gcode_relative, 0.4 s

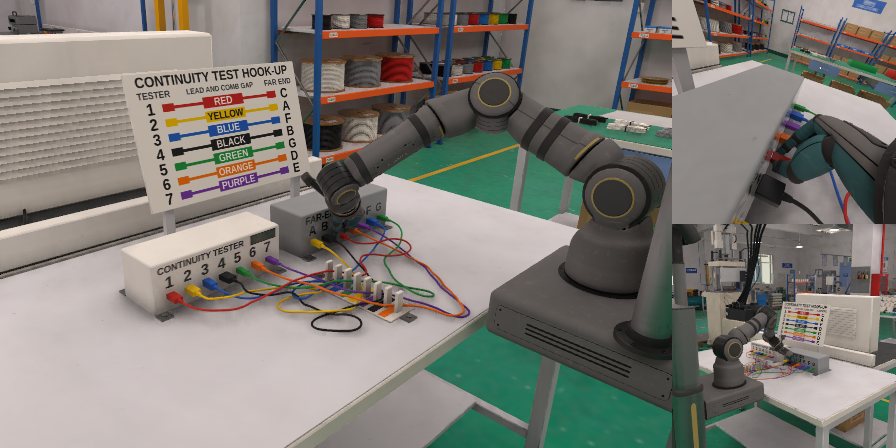R 573 120 36, 49 -3 -87, -7 -100 0, 0, tips 9 33 103, 13 51 106, 6 38 53. Base. Camera -222 990 525, 63 -68 -37, -72 -69 3

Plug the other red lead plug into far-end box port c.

G91 G1 X-15.2 Y-4.0 Z1.6 A-0.2 B0.3 C1.3 S2.2
M100 (thumb) -8.2 -25.5 11.2
M100 (index) -6.6 32.6 15.8
